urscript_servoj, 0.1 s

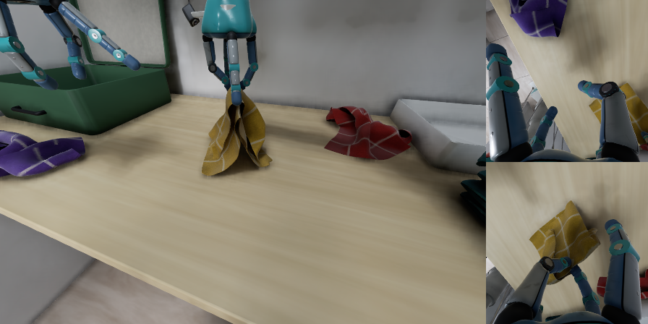R joints 100 13 -82 57 -80 84 -37, 510 37 936, 1 0 -100, 19 -98 0, 0, tips 0 0 121, 75 0 122, 0 13 121, -81 0 120. L joints 89 71 -77 114 -80 85 72, 423 262 970, 0 0 -100, 98 18 0, 49, tips 0 31 123, 96 0 109, 0 -31 123, -95 0 109. Torso joints 407. Base. Head 2 36. Camera 165 3 1014, 81 3 -59, 4 -100 0
servoj([1.7407, 0.2182, -1.4387, 0.9971, -1.3984, 1.4705, -0.6501]) # right
rq_move(255) # right
set_thumb([0.000, 0.000, 0.121]) # right
set_index([0.075, 0.000, 0.122]) # right
set_middle([0.000, 0.013, 0.121]) # right
set_ring([-0.081, 0.000, 0.120]) # right
servoj([1.5474, 1.2374, -1.3510, 1.9929, -1.3885, 1.4764, 1.2552]) # left
rq_move(157) # left
set_thumb([0.000, 0.031, 0.123]) # left
set_index([0.096, 0.000, 0.109]) # left
set_middle([0.000, -0.031, 0.123]) # left
set_ring([-0.095, 0.000, 0.109]) # left
set_torso([0.407])
set_base([0.000, 0.000, 0.0000])
set_head([0.0355, 0.6289])

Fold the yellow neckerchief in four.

servoj([1.7757, 0.2309, -1.4182, 0.9927, -1.3764, 1.5080, -0.6470]) # right
set_thumb([0.000, 0.022, 0.101]) # right
set_index([0.076, 0.000, 0.122]) # right
set_middle([0.000, -0.020, 0.094]) # right
set_ring([-0.085, 0.000, 0.117]) # right
set_thumb([0.000, 0.032, 0.123]) # left
set_index([0.096, 0.000, 0.108]) # left
set_middle([0.000, -0.032, 0.123]) # left
set_ring([-0.097, 0.000, 0.108]) # left
